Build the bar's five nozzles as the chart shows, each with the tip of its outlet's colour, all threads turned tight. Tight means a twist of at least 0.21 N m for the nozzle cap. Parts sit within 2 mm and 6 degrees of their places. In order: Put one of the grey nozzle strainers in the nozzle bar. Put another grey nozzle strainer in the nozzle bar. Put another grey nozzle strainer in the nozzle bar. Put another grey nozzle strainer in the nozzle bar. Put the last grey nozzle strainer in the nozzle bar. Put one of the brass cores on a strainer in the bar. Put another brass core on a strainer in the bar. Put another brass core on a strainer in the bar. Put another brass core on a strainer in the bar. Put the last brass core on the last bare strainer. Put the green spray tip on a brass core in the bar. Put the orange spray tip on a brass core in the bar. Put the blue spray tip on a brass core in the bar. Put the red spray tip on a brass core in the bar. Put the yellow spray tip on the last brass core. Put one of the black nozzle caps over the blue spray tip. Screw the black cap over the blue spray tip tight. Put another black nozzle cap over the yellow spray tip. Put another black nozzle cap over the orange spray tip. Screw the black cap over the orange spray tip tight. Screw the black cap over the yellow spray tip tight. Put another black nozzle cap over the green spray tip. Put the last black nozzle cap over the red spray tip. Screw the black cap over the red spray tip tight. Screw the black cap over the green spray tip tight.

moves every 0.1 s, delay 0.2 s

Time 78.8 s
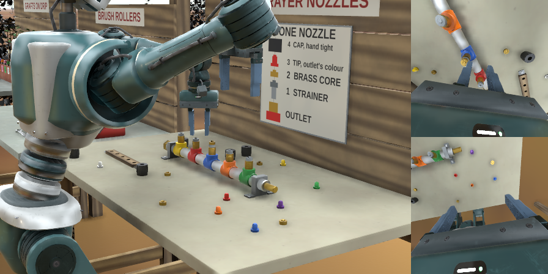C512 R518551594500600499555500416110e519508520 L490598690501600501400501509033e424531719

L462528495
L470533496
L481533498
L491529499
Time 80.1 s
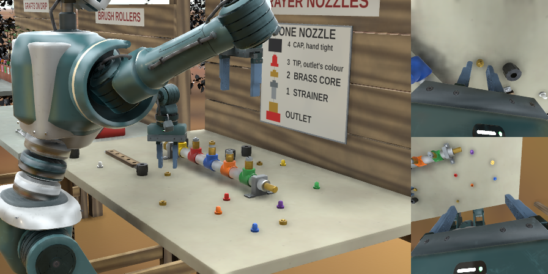C512 R518551594500600499555499416110e519508520 L468621687500600500400500510033e409541724

L500511500e504502499
L500508500
L500505500
hold
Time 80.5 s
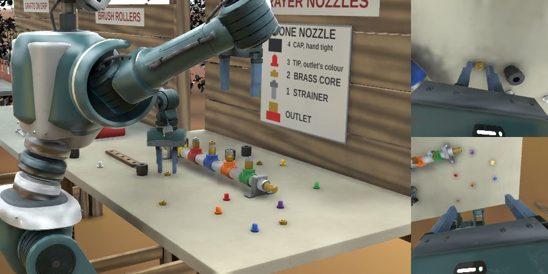C512 R518551594500600499555499416110e519508520 L468626687500600500400500509033e409543724

hold
hold
L500500500500501500467
hold
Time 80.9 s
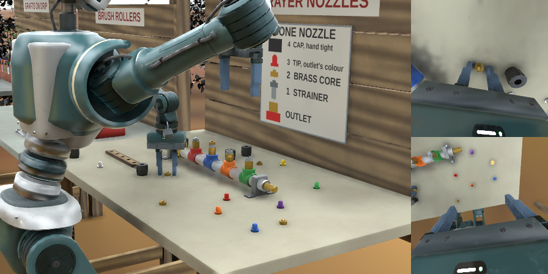C512 R518551594500600499555499416110e519508520 L468627687500600500400500509033e410543724

hold
hold
hold
hold
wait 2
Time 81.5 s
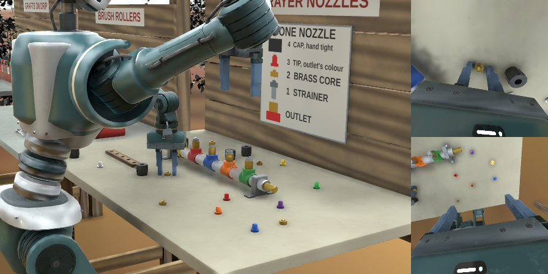C512 R518551594500600499555499416110e519508520 L468627687500600500401500510031e410543724

hold
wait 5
L500496500
L500489500
L501479501
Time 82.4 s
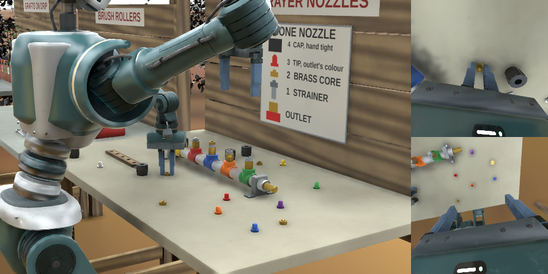C512 R518551594500600499555499416110e519508520 L468627687500600500401500510018e410543724

L503469503
L507463508
L512462515
L519466523
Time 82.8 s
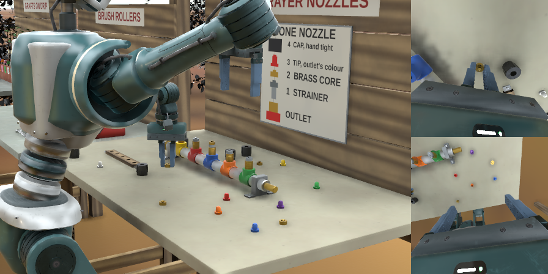C512 R518551594500600499555499416110e519508520 L469618688500600500401500510018e408540724

L525471529e508486497
L528477532
L529481534
L527486532
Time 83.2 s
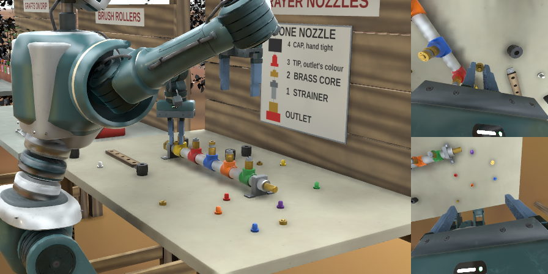C512 R518551594500600499555499416110e519508520 L476604697500600500401500510018e408534724

L522492527
L515499518
L508505509
L503507503
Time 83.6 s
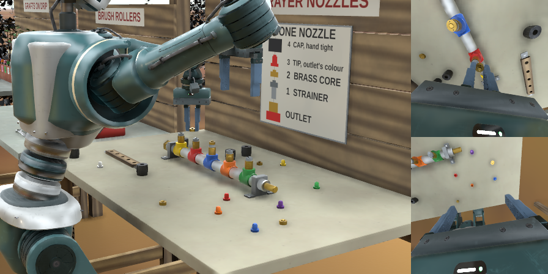C512 R518551594500600499555499416110e519508520 L487597711500600500401500510018e414532722

L500505500
hold
hold
hold
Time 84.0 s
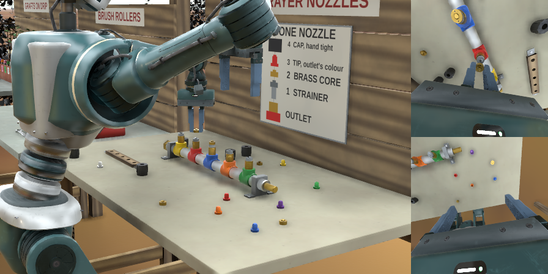C512 R518551594500600499555499416110e519508520 L489599713500600500401500510018e416533722

L499504498
L499508495
L500508496
L500506498
L500506500
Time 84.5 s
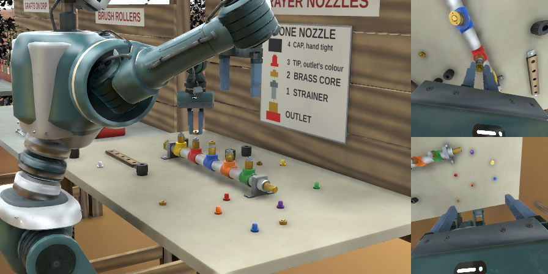C512 R518551594500600499555499416110e519508520 L489601712500600500401500510018e416534722

L500506500
L500504500
hold
hold
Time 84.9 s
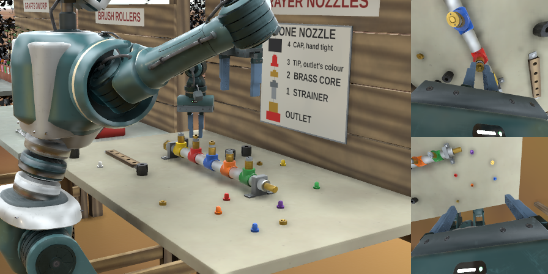C512 R518551594500600499555499416110e519508520 L489604712500600500401500510018e416535722

R503508499500501500460 L500500500500499501515
R507518498500501500460
R513532495500502500460 L500500500500500500500
R518543494501503500500 L500498500
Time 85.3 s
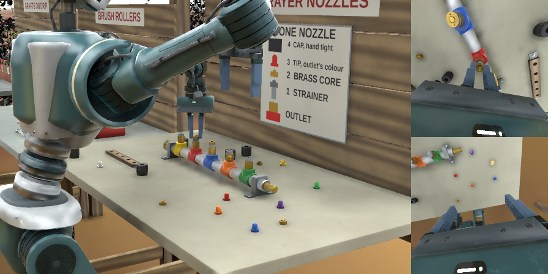C512 R518552594500600499555499416110e519509520 L489604712500600500401500510018e417535722

R520549493501503500460e503519491 L500491500
R521551492500503500460 L503484500499498500500
R521551492500503499460 L514481501496486500500
R522552492500504499460 L527484502493472500500
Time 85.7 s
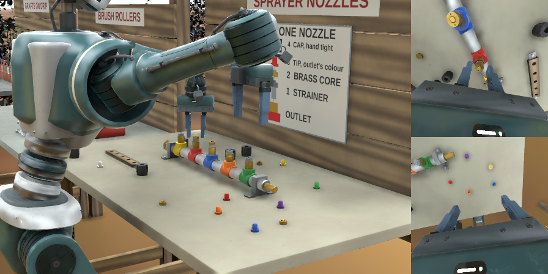C512 R526570592499600500551500414091e521517517 L489603712500600500400500510033e416534722

R522552493500504500461 L538497502491461499500e526501489
R521551493500503500500 L544510503489455497500
R520550493500503499500 L548517505489452495500
R520548493500503499500e505513505 L549518506491451493500
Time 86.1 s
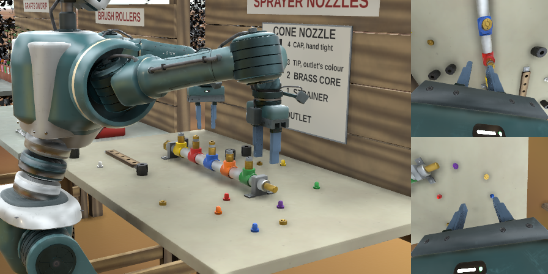C512 R535592589499600500546500411055e523525516 L499597713502600492404500473033e424533719

R517543494500503499500e505511506 L550518507493451491500
R513536495e505511507 L550518508494451489500
R507525497500501500500e504509506 L549519509496452488500
R503516499e502504503 L546520509498455489500
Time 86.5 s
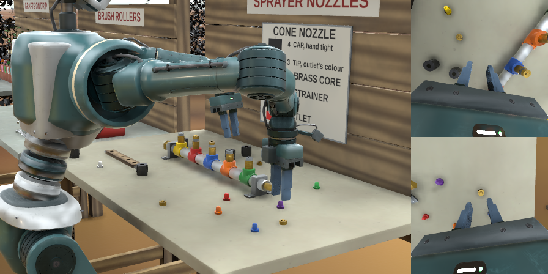C512 R543613586500600500542500409034e526532518 L520604716521597486446500416033e436540713

R501508500 L534524507499466491500
L521526505500478494500
L510523504501489497500
L503516501
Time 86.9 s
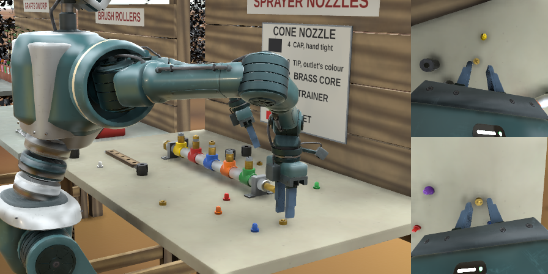C512 R545621585500600500541500409034e527534520 L539613720540592502506499400033e445546706

L500508500
hold
hold
R498504500 L500505501
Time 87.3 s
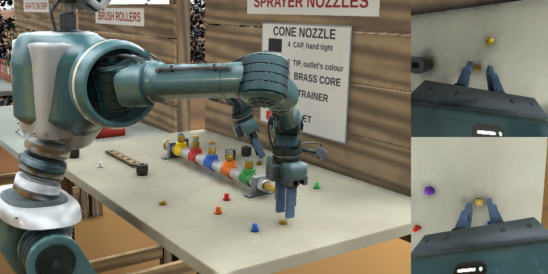C512 R545621585500600500541500409034e527534520 L541620721542591507516500401033e448550703

R497508500e500507498 L499510502
R498511500e501510500 L500513501
R500511500e501508501 L500511500
R500508500e500506499 L500509500
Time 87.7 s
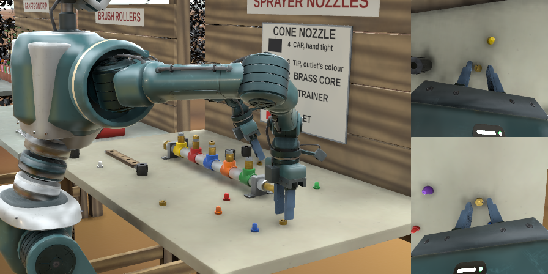C512 R544623585500600500542500409034e527536520 L541622721542591507516500401033e448551703

R500504500e500504500 L500505501
R500502500
hold
hold
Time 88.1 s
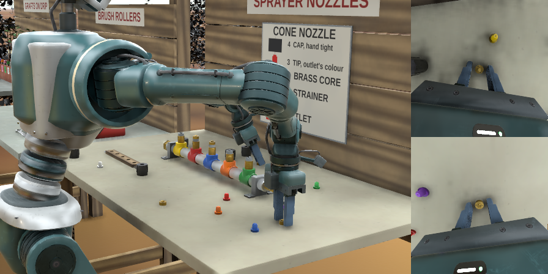C512 R544626585500600500542500409034e527538520 L541626722542591507516500401033e449554702

hold
R500500500501500500467 L500500500500499500467
hold
hold
hold
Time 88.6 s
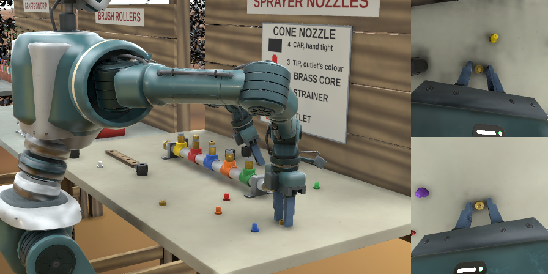C512 R544627585500600500541500409033e527539520 L541626722542591507516500401032e449554702

hold
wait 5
R500496501 L500496500
R499489502 L499488500
R497483512 L493479502
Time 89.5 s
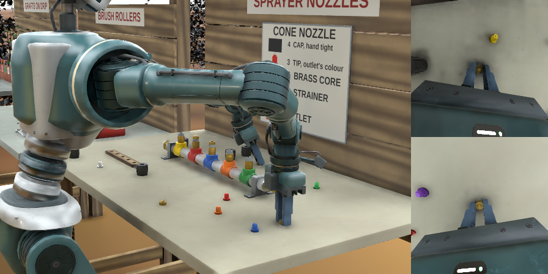C512 R544627585500600500541500409018e527539520 L541626721542591507517500401018e449554702

R495480527 L481471505
R492480540 L468471507500501500500
R490481545 L457477508
R490481547e511489539 L451482508e453474528
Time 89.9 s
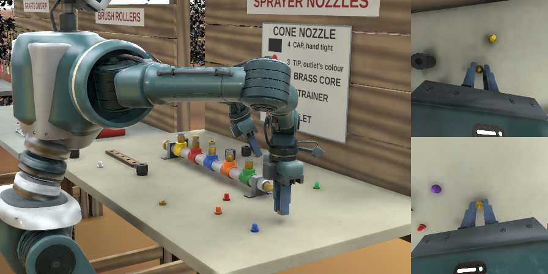C512 R543620591500600501542501409018e528536523 L537618722542591507517500401018e444547707

R491481548e509488542 L450484509e451477523
R490481548e506490543 L449484509e450484520
R490481548e503491542 L449484510
R490481548 L449484510500500500500
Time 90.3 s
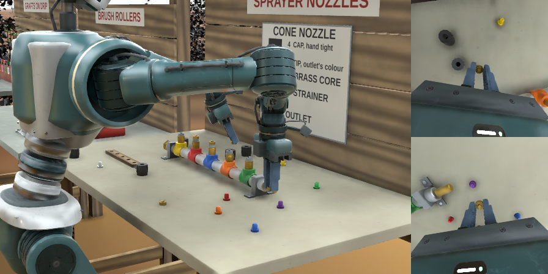C512 R539612611500600500542500409018e532532540 L518609725542590507516500401018e423536720

R490481547 L449484509
R490481546 L450484509
R491482545 L451484509500500501500
R492485541 L455487509
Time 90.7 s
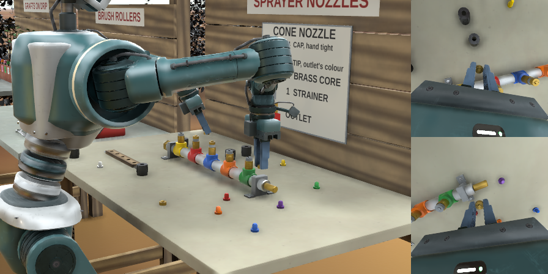C512 R534604631500600500541500409018e532529559 L495602728542590507516500401018e400533725

R493489534 L462492507
R495497524 L473498505
R498505512 L486505503
R500508504 L496508501
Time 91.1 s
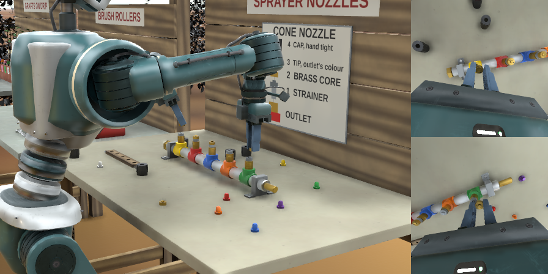C512 R530597649500600500541500409018e529528575 L476596730542590507516499401018e380534724

hold
hold
hold
hold
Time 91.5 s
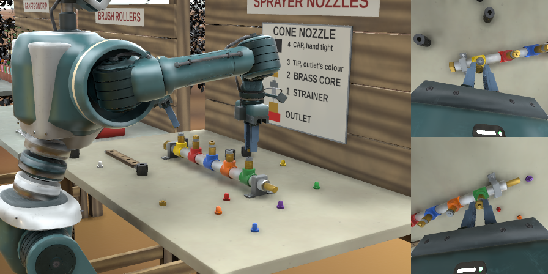C512 R529599652500600500542500409018e528529579 L473598731542591506516500401018e376536723

R498504497 L507502500
R495508495 L513504500
R497509496 L512505500
R499507499 L507505500
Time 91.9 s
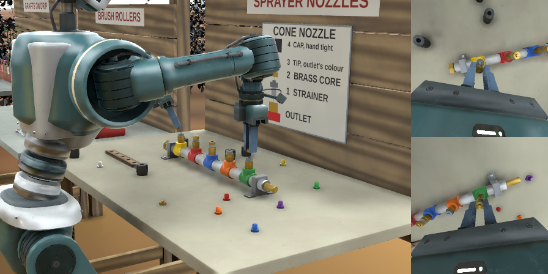C512 R529600651500600500542500409018e528529578 L474599731542591506516500401018e378535724

R500505500 L503505500
R500505500 L501506500
R500504500 L500507500
L500507500e502498500
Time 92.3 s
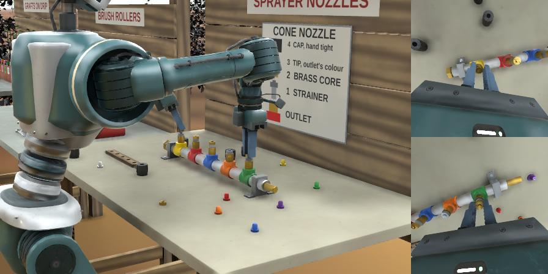C512 R528603651500600500542500409018e529531578 L477601731542591507516500401018e382535724

hold
hold
hold
R500501500500500501515 L500501500500500500515
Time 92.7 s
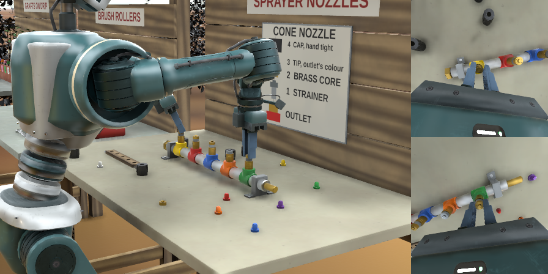C512 R528604651500600500542500409018e529531578 L477603731542591507516500401018e382535724

R500500500
L500500500
R500497500 L500498500
R500490500 L500492500
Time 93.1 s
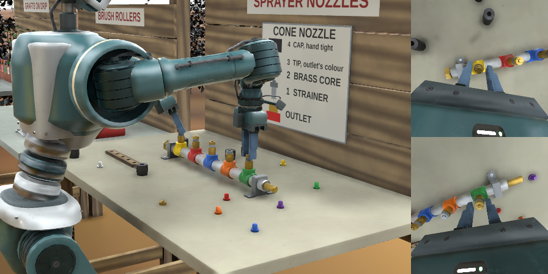C512 R528604651499600500542500409032e529531578 L477603731542591506516500401033e382535724

R496485498 L499486501500500502500
R481492490e501488491 L495480504499500510500
R465503481 L491475508498500519500
R456512476 L489475509497500524500
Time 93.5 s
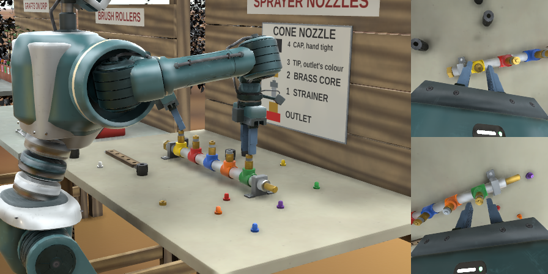C512 R526600650500600500541500409033e529530577 L477599732539592506516500401033e382534724

R454515475 L488480508497500523500
R452516475 L491486507497500518500
R452516475e500498498 L494491505498500512500
R452517474 L497496502499500506500
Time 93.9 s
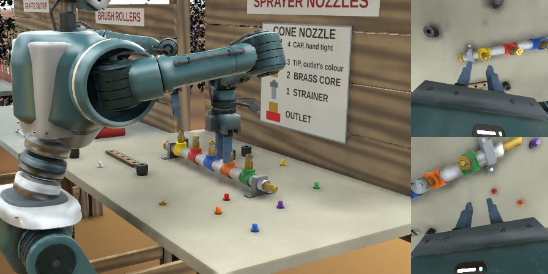C512 R508605639500600500541500409033e530527571 L472590735508600501516500401033e393527724

R452516474
R452516475
R455516476
R461516479
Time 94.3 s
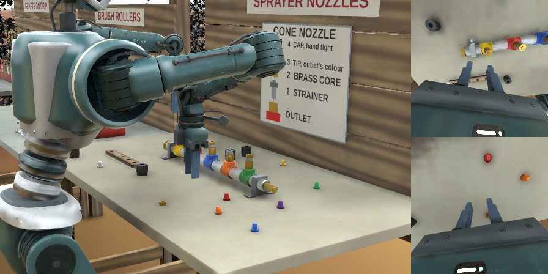C512 R487612627500600500542500409033e530527572 L471588736500600500516500401033e398526724

R468515483
R481514490
R493513496
R499508500 L500500500
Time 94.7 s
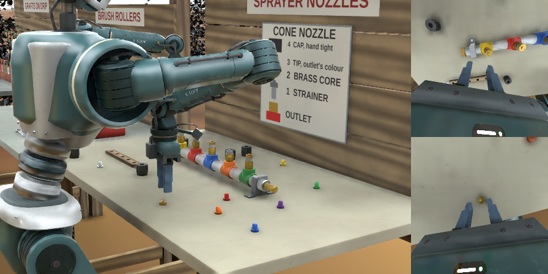C512 R472618618500600500542500409033e528532579 L471588736500600500516500401033e398526724

R500503500
hold
hold
R501504499
R502509499e500502501
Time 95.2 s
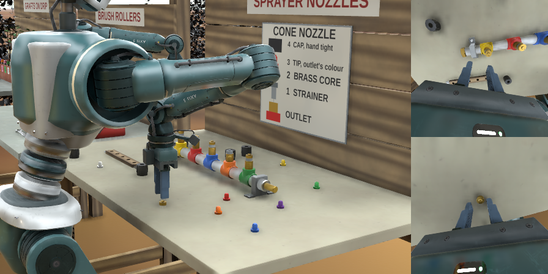C512 R471621618500600500541500409033e528535580 L471588736500600500516500401033e398526724

R502511499
R501510499
R500507500
R500505500
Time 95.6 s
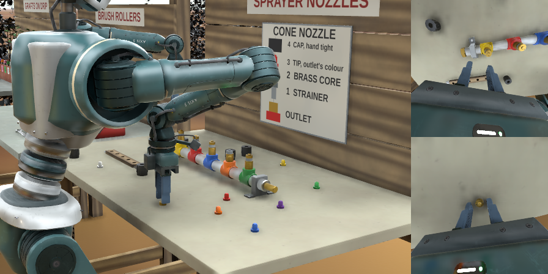C512 R472625618500600500541500409033e528536581 L471588736500600500516500401033e398526724

hold
hold
hold
R500500500500500500467
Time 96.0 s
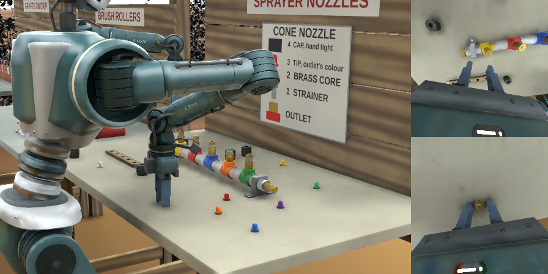C512 R472627617500600500541500409033e528538581 L471588736500600500516500401033e398526724

hold
hold
hold
hold
R500498501
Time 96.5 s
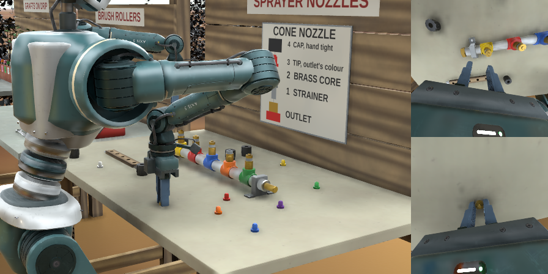C512 R472627617500600500541500409019e528538581 L471588736500600500516500401033e398526724

R501492502
R504486504
R513482514
R523481526
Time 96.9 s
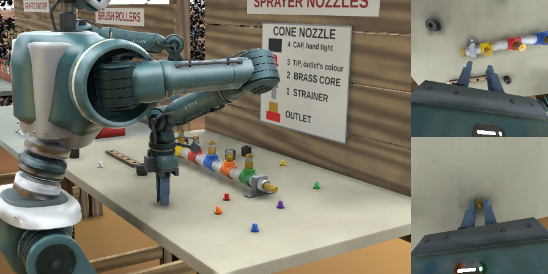C512 R472625618500600500541500409018e528537581 L471588736500600500516500401033e398526724

R530480534
R532481536
R532481536
R532481536500500499500
